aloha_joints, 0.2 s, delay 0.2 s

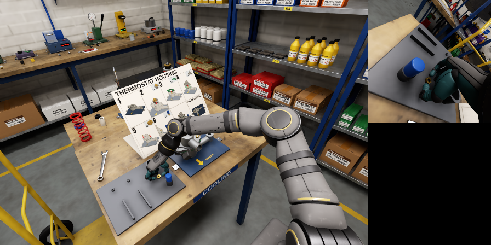R joints 46 65 67 87 -27 49 -65, 533 79 -2, 0 0 -100, 22 98 0, 12, tips 14 22 91, 14 57 91, 5 36 62. Torso joints 512. Base. Camera 96 263 583, 65 -48 -59, -63 -78 -6
[0.807, 1.138, 1.171, 1.513, -0.472, 0.863, -1.132, 0.15, 0.014, 0.022, 0.091, 0.014, 0.057, 0.091, 0.005, 0.036, 0.062, 0.512, 0.000, 0.000, 0.000]

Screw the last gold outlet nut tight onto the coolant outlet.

[0.806, 1.140, 1.169, 1.514, -0.474, 0.860, -1.132, 0.06, 0.014, 0.027, 0.091, 0.014, 0.052, 0.092, 0.005, 0.036, 0.062, 0.512, 0.000, 0.000, 0.000]
